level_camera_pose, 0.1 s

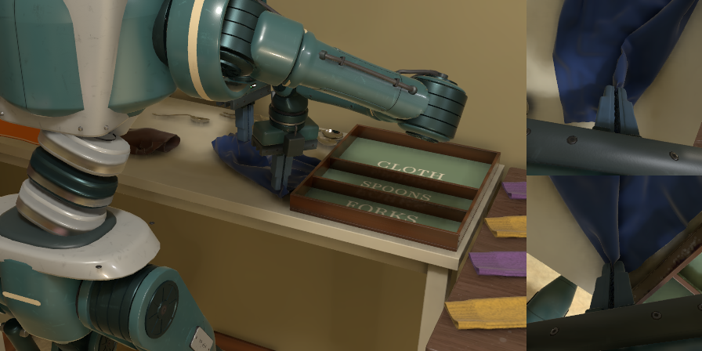R 37 693 1296, -9 100 4, 91 6 42, 3. L -30 663 1440, 2 100 -2, -64 0 -77, 3. Base. Camera 719, 0 46 89, 100 -1 0
R509673574491600504591506542003 L493666610502600498436500423003 B500500500

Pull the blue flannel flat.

R509673574491600504591506542000 L492666610502600498436500423005
